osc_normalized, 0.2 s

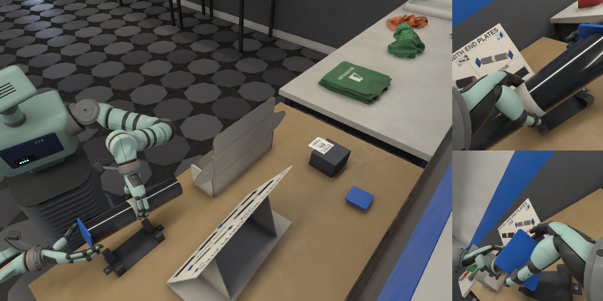R 652 70 979, -29 96 0, 96 29 0, 81, tips 13 -13 102, 18 96 100, 3 90 104. L 620 212 950, 7 -30 -95, -98 -22 0, 60, tips 6 -4 104, 18 -76 105, 4 -77 105. Base. Camera 1224 150 1705, -60 40 -69, 57 82 -1

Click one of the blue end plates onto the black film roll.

[0.000, 0.000, 0.000, 0.000, 0.000, 0.000, -1.00, -0.005, 0.003, 0.002, 0.000, -0.033, 0.030, 0.006, -0.002, -0.001, 0.000, 0.000, 0.000, 0.000, 0.000, 0.000, -0.11, 0.000, 0.000, 0.000, 0.000, 0.000, 0.000, 0.000, 0.000, 0.000, 0.000, 0.000, 0.000]
